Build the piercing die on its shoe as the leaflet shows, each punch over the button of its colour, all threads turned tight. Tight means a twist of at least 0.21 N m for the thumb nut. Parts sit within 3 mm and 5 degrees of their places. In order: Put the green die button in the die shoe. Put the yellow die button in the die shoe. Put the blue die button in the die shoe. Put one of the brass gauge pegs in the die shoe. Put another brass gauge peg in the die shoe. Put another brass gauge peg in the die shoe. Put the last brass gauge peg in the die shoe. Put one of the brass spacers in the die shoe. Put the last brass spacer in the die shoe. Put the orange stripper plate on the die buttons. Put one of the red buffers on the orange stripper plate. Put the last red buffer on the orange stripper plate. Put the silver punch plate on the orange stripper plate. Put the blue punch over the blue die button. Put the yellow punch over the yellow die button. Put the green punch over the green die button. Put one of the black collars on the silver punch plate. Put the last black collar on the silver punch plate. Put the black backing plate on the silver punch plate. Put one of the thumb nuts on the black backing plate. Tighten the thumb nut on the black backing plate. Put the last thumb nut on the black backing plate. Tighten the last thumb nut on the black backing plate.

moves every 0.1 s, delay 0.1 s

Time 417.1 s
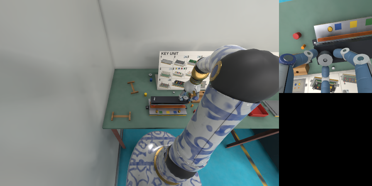C552 R575638350500600500416500554039t500473647i524514647m476514647e548533286

R500500500500440501500
R500500500500441500500
R500500500500441500500
R500500500500442500500t500503500i497498500m503498500
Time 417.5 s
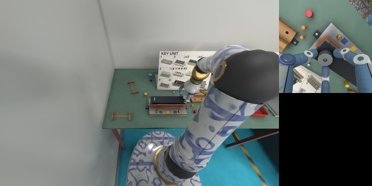C552 R575638350500600500404500472039t500473647i524514647m476514647e549533285

R500500500500452500500t500505500i495497500m505497500
R500500500500465500500t500505500i495497500
R500499500500481500500t500505500i495497500m505497500
Rt500501499i498499499m501499499
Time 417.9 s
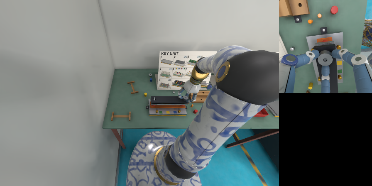C552 R575638350500600500444500417030t500477647i520511647m480512647e550533285

Rt500505497i493496496m507496496
Rt500510495i487492493m513493493
R500500500500503500500t500513494i484490491m517491491
R500499500500514500500t500512495m516491492
